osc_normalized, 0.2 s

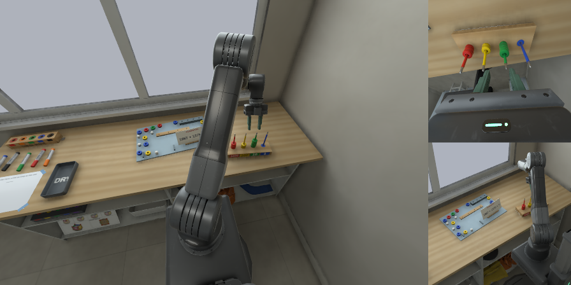R 473 -349 174, -41 5 -91, -12 -99 0, 42. Base. Head -11 49. Camera -92 -18 764, 64 -13 -75, -20 -98 0

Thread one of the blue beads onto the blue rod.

[0.171, 0.204, -0.006, 0.000, 0.000, 0.000, 0.23, 0.000, 0.000, 0.000, 0.000, 0.000]
